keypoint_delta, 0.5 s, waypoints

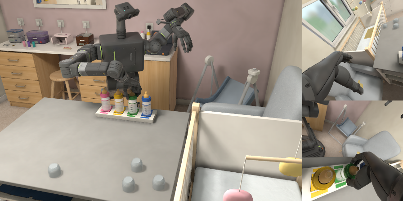R -122 712 1381, 0 100 -1, 79 0 62, 46, tips 13 16 124, 24 77 125, 7 78 124, -10 40 59, -21 40 54. L 166 502 1568, 8 98 -16, -47 18 86, 96, tips 15 12 123, 21 -106 124, 4 -106 125, -13 -107 122, -28 -104 102. Base. Camera 848, -1 47 88, 100 2 0

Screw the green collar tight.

R498515500501501556496501448t505533492i498484497m500484496r500501497l500501498 L500500499 B500500500
